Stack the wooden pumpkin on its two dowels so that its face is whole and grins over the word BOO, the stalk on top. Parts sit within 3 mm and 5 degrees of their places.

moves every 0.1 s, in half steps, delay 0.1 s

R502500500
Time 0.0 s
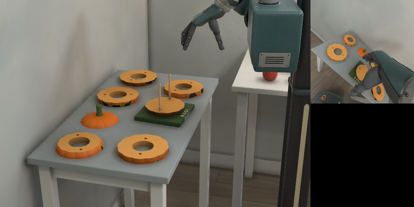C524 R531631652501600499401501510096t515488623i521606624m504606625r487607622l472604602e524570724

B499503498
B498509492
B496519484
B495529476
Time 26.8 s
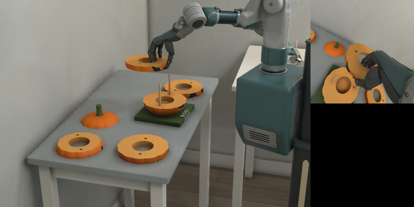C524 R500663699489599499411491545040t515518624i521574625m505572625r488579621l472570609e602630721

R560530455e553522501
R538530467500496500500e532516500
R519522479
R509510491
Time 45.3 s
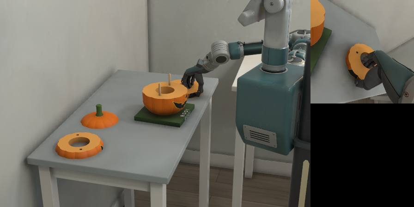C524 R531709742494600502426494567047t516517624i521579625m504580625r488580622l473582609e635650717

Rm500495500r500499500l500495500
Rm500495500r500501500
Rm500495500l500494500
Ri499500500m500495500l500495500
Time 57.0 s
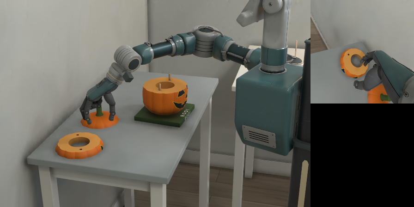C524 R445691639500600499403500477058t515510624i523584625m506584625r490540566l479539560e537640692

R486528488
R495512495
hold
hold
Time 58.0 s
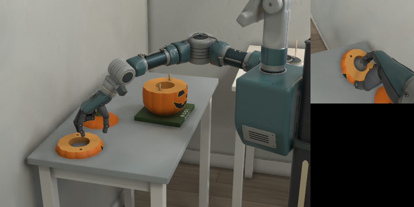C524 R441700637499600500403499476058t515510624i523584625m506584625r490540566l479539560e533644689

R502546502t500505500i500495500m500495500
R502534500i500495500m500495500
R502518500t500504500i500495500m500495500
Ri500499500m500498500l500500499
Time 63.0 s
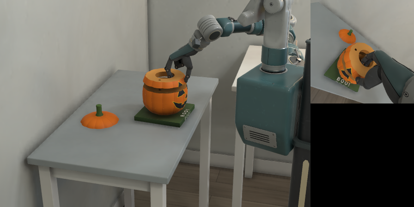C524 R515675692500600501407499536034t516523624i523572625m506572625r490543556l478542551e611634722

R500520498
R500510498
hold
hold
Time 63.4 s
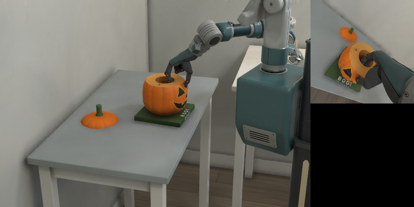C524 R515679692500600501407499536034t516523624i523572625m506572625r490543556l478542551e611636722

R501500496t501515497i500493499m500492498
Rt500505499i500498499m500497499
Rt500499500i500501500m500501500
Rt500499500i500501500
R500500498t500498500i500502500m500501500
Rt500498500i500502500m500502500
Rt500497500i500503500m500504500
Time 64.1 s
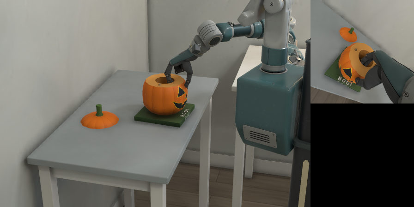C524 R515679692500600501407499536039t515520624i523575625m506574625r490543556l478542551e611636722

Ri500501500m500502500
Rt500498500i500501500m500501500r500499502l500499501
Rt500498500r500497503l501499504
Ri500501500r500498506l501499503
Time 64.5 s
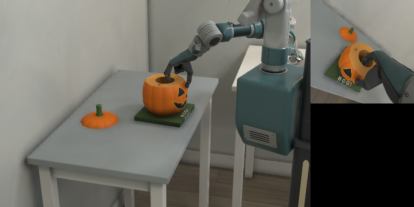C524 R515680692500600501407499536044t515517624i523576625m507577625r490542557l478541551e611636722

Rr500499505l501499505
Rm500501500r500499504
Rr500499503l500500503
Rr500500502l500500502
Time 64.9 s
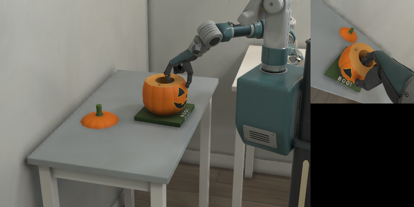C524 R515680692500600501407499536046t515516624i523577625m507578625r490540564l478540557e611636722

R500496498r500500502l500500502
R502486498
R499472496t500502500i500498500m500497500r500500501l501499501
R489452495i500499500m500499500
R473438494t500510499i500496500m500496499r500501499l501500499
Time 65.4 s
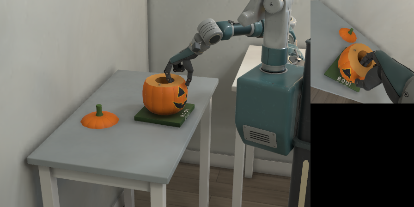C524 R515677692499600501407499536045t515517624i523577625m507577625r490540566l478539559e611635722

R442438490t500500501i500501500m500499500r500501500l500500501e443460494
R413450486t500507499i500496499m500496499r500500499l500500499e416456489
R395470484t500498500i500499500m500499500r500500501l500500501e401466485
R391484487500502500500t500504499i500498500m500498500r501500500l500500499e399480482
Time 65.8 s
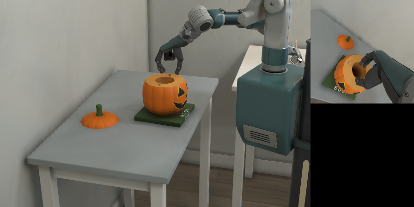C524 R503665691500600501407499536038t515521624i523575625m506574625r490540565l479539559e599628720

R391498487t500497501i500501501m500501501r500500501l500500501e400488477
R391506487498502500500e403494473
R391516485e405502469
R391526487e409510466
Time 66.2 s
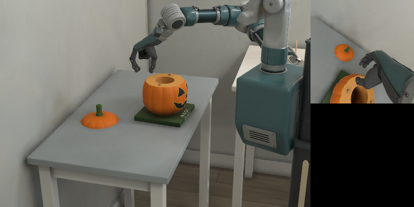C524 R480664689501600501407500537038t515521624i523574625m507574625r490540566l479539560e577624715

R395536486500502502500
R397544488
R401552487500502502500
R408558489500502502500
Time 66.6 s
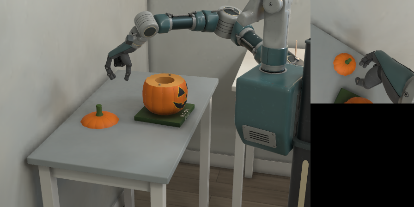C524 R458671687501600500407501538039t515520625i523574626m507574625r490540566l479539560e558627707

R420562491
R436560493
R461546495
R481532497e482516486
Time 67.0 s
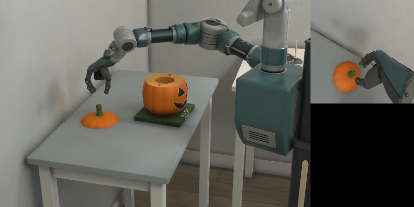C524 R441683685501600500408501538039t515520625i523574626m507574625r490540566l479539560e543635699

R494516499
hold
hold
hold
R506510501500502500500
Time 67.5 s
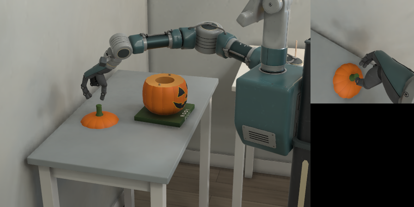C524 R438688685500600500408500538039t515520625i523574626m507574625r490540566l479539560e541637697

R509524505
R511540507500502500500
R509550505500502502500t500504500i500497500m500497500
R506546501t500503500i500498500m500499500
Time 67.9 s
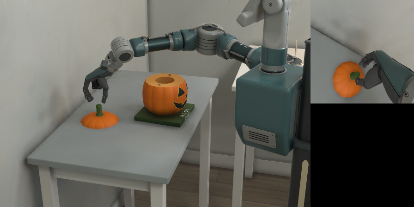C524 R440692686500600500408500539039t515520625i523574626m507574625r490540566l479539560e543639699

R502534500t500508499i500496499m500496499r500500498l500500499
R500518498t500502500i500496500m500496500r500501500
R502506498t500504499m500497499r500500499
R502498498t500499500i500499500m500499500r500500501l501500500
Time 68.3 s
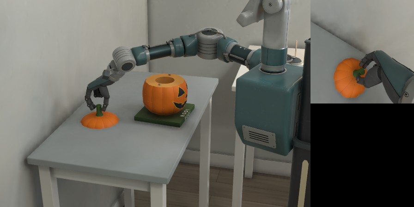C524 R440700686500600500408500540029t515526624i523570625m506570625r490540565l478539559e543643700

Rt500502500i500499500m500499500
Rt500506499i500497499m500497500r500500499l500500499
Rt500503500i500496500m500496500r500500501l500500501
Rt500498500i500496500m500496500r500500501l500500501
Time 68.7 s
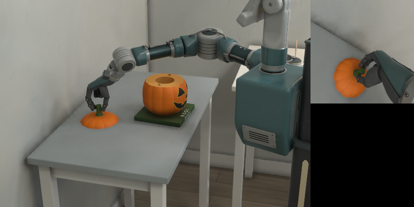C524 R440700687500600500408500540022t515529624i523567625m506567625r490540565l479539559e543643700

Ri500497501m500496501r500500501
Ri500496500m500496500
Ri500495500m500495500
Ri500494500m500495500
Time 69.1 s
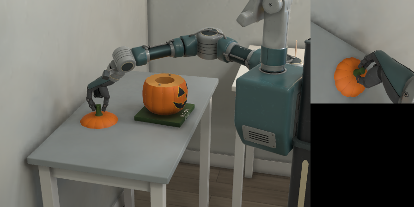C524 R440700687500600500408500540021t515526624i523562626m506562625r490540566l479539560e543643700

Ri500495500m500495500
Ri500494500m500495500
Rt500501500i500498499m500499499
Rt500507499i499497499m500498499r500500499l500500499
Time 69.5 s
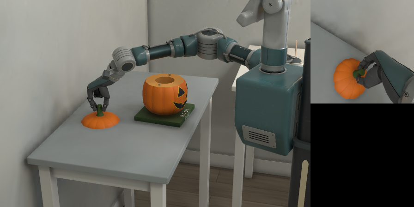C524 R440700687500600500408500540017t515525624i524557626m507557626r490540566l479539560e543643700

Rt501514497i499496498m499496498r500500497l501500497
Rt501516496i499494497m499495497
Ri499493497m500494497r500500497l501500497
Rt501514496i498491497m500493497r500500497l501500497
Rr500500497
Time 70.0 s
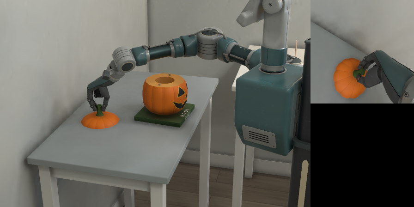C524 R440700687500600500408500540014t515528624i524557625m506557625r490540563l479539556e543643700

Rr500500497l500500498
Rr500500497l500500498
R502496498
R502488498r500501498l500501498
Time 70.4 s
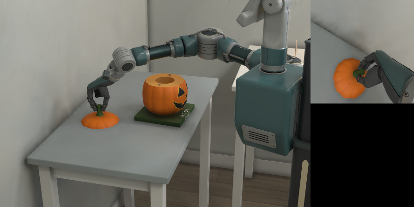C524 R440700687500600500408500540014t515528624i524557626m506557625r490540559l479539553e543643700

R502474498e502482498
R506448497
R510424499r499501499l500501499
R518406500
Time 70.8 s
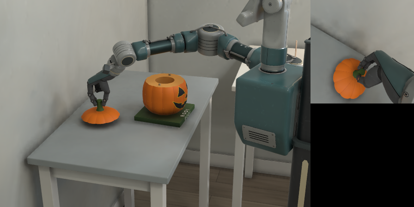C524 R441693687500600500408499540014t515528624i524557626m506557625r490541558l479540552e544639700

R529398502
R541398504500498498500t502515496r500501499l500501499e532448512
R551402505
R564410507
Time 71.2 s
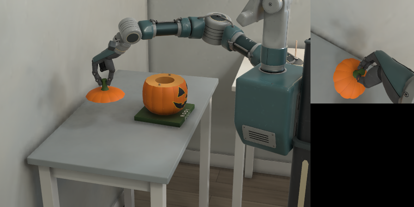C524 R447672688500600500408500539014t515528624i524557626m506557625r490542557l478542551e549630702

R574420510500498500500
R585434515
R595450515500498498500e580480535
R601468516500498498500e586488537
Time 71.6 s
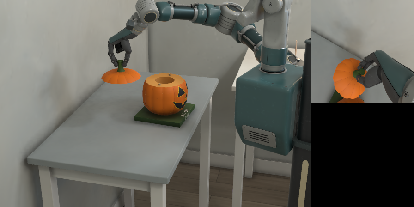C524 R463657691499600500408499539014t515528624i524557626m506556625r490542556l478542551e562622708

R605484518e594500537
R607500517500498500500e596512537
R605514518e597522533
R593524515
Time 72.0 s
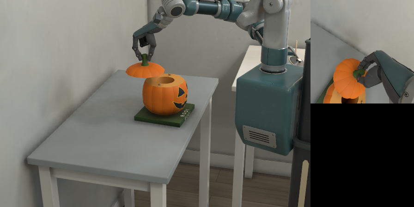C524 R485654695499600500407499537014t515528624i524557626m506556625r490542556l478542551e581622716

R576528512
R551524507
R531518502
R514510500
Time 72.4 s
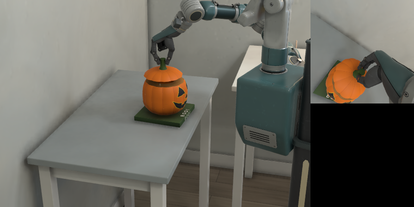C524 R500660697499600499407499537014t515528624i524557626m506556625r490542556l478542551e597627720

hold
hold
R499498496
hold
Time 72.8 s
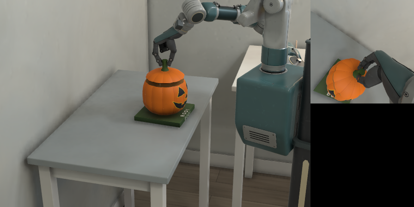C524 R501661697500600499407500537014t515528624i524557626m506556625r490542556l478542551e599628720

R500500498
R500504500500498500500
R500508500
R500510498498498502500
R502510498
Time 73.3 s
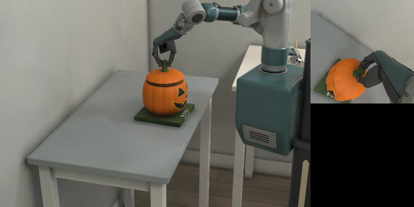C524 R501662698500600499407500536014t515528624i524557626m506556625r490542556l478542551e599629721

R502508498
R499508496
R499510496t501515496m500494498r500501499
hold
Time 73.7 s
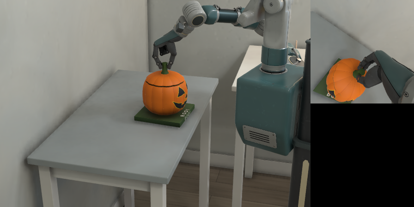C524 R501664698499600498407499536014t515528624i524557626m506556625r490542556l478542551e600630721

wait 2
Rt500511497i499494498m499496498
Rt500504499i500498499m500498499
Rt500499500i500501500m500501500
Rt500499500i500501500
Rt500498500i499502500m500502500
Rt500498500i500502500m500503500
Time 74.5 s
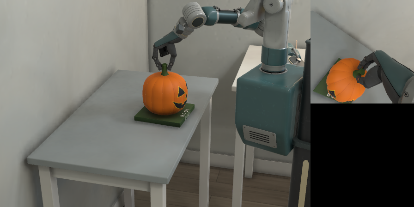C524 R501665698499600498407499536018t515526624i524559626m507558626r490543556l478542550e600630721

Rt500495500i500507500m500508500r500499502l500499501
Rt500493500i500512500m500513500l501497503
Rt500496500m500510500r500499505l500499504
Rt500500501l500499503
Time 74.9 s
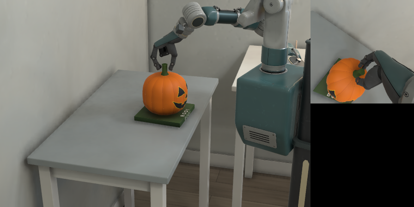C524 R501665698499600498407499536033t515520624i524568626m507569626r490542558l478540552e600630721

Rr500499506l501499506
Rt500502500r500499505l501499504
Rr500499504l501500504
hold
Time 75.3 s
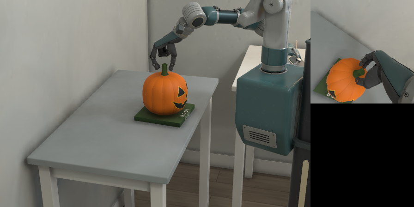C524 R501665698499600498407499536035t515521625i524572626m507572626r490540564l479539558e600630721

Rr500500501l500500501
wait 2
R499490496t500495500i500505500m500505500
R499480496t500489500i500511500m500511500
R501460496t500489500i500511500m500511500
R507442495e503474494
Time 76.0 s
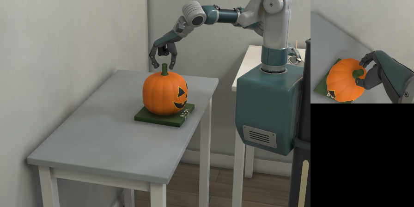C524 R501663698499600498407499536045t515517624i524577626m507577626r490540566l479539559e599630721

R523430489
R540428482502500500500
R552442479
R552460479
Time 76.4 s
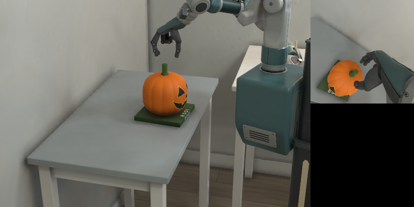C524 R505650696499600499407499536059t515510624i524584626m507584626r490540566l479539559e602624719

R540478482
R525488489
R511494492
hold
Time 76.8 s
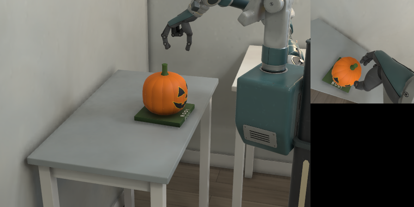C524 R513644693498600499407499536059t515510624i524584626m507584626r490540566l479539559e607623719

hold
hold
hold
hold
